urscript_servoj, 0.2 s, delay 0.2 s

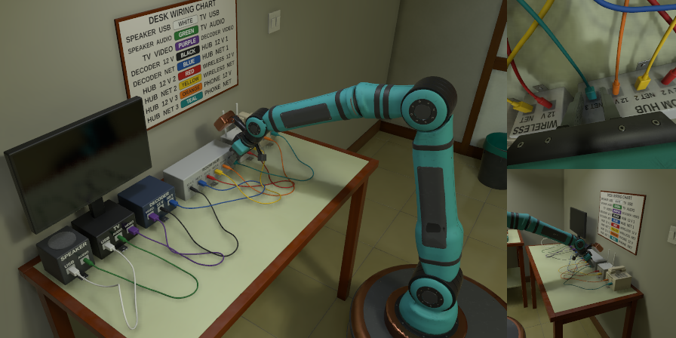R joints 38 9 106 -3 32 5, 668 -484 53, 40 -35 -84, 66 75 0, 31. Base. Camera 723 928 915, -8 -84 -54, -100 9 0
servoj([0.6649, 0.1594, 1.8562, -0.0536, 0.5580, 0.0925])
rq_move(184)
set_base([0.000, 0.000, 0.0000])

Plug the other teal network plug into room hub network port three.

servoj([0.6681, 0.1397, 1.8471, -0.0425, 0.6011, 0.0809])
